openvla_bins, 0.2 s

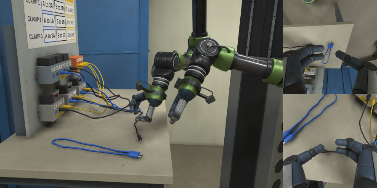R -26 84 926, -63 71 31, -32 -60 73, 26, tips 0 -22 130, 12 21 130, -12 21 131. L 95 84 779, -39 87 31, -22 24 -94, 26, tips 0 22 130, 12 -21 130, -12 -21 130. Base. Camera 405, 1 -97 -25

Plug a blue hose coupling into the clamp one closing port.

128 128 128 128 128 128 51 128 128 128 128 128 128 128 128 128 128 128 128 128 128 128 52 128 128 128 128 128 128 128 128 128 129 136 135
